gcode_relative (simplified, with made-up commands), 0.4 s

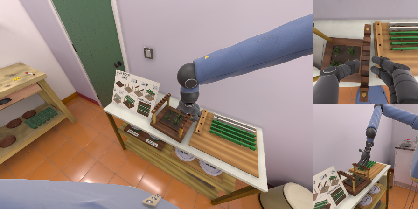R 635 75 188, 39 -5 -92, -12 -99 0, 29, tips 0 -27 176, 15 25 178, -15 25 178. Base. Camera 130 35 746, 63 33 -71, 46 -89 0

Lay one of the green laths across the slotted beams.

G91 G1 X0.5 Y-23.8 Z42.2 A1.2 B1.2 C-6.9 S23.9
M100 (thumb) 0.0 3.9 0.0
M100 (index) 0.0 -4.7 0.0
M100 (middle) 0.0 -4.7 0.0
